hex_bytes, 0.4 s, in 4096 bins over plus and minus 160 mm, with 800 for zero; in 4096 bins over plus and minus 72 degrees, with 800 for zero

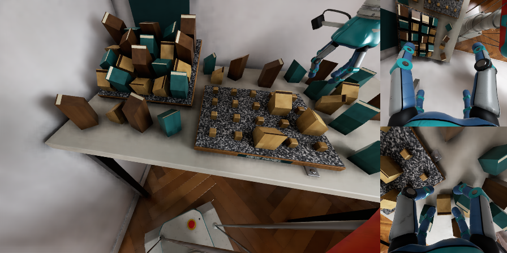R 389 182 354, 0 100 0, 100 0 4, 53, tips 0 -33 123, 33 0 123, 0 33 123, -33 0 123. L -157 -234 260, 0 100 0, 76 0 -65, 126, tips 0 73 123, 73 0 123, 0 -73 123, -73 0 123. Base. Head -23 50. Camera 281, 0 77 64, 100 0 0

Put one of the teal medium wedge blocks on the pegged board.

912A5A85F7F9807781933800800800800800800800800800800800800800800800800800800000800800800800800800800800800800800800800800800800800
